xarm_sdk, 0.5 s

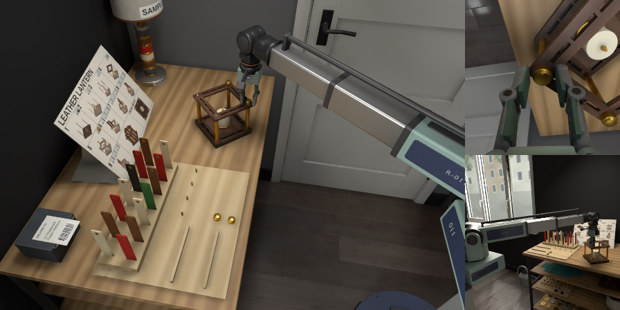R 719 -496 158, 0 0 -100, 99 -11 0, 31. Base. Camera 604 458 917, 12 -66 -74, -98 -19 1
arm.set_servo_cartesian([718.7, -495.8, 158.1, -179.8, -0.2, 83.6])
arm.set_gripper_position(273)
base.move(0.0, 0.0, 0.0)

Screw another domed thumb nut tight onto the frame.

arm.set_servo_cartesian([718.8, -495.7, 158.0, -179.8, -0.2, 84.3])
arm.set_gripper_position(106)
